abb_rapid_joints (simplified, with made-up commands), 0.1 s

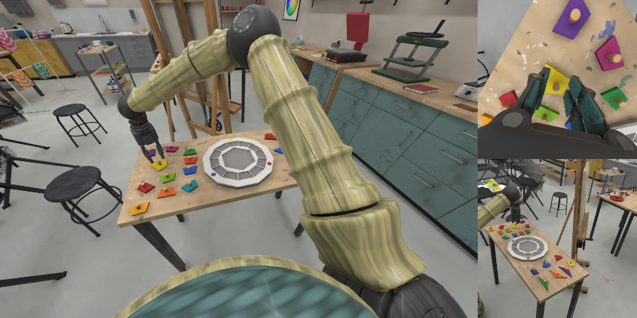R joints 122 3 49 84 -48 -62 40, 776 134 861, 0 0 -100, 31 -95 0, 37. Torso joints 496. Base. Head -21 43. Camera 127 -30 1350, 68 -26 -68, -36 -93 0
MoveAbsJ [122.2,2.7,48.9,84.0,-48.1,-61.6,39.9], v10, fine, tool0;
g_MoveTo 36.9;
Set_torso [495.9];
Set_base [0.0,0.0,0.0];
Set_head [-21.0,43.0];

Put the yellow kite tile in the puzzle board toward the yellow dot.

MoveAbsJ [121.4,2.3,48.0,84.2,-48.5,-60.1,40.1], v150, fine, tool0;
Set_base [-0.2,0.0,0.0];
Set_head [-20.9,43.0];
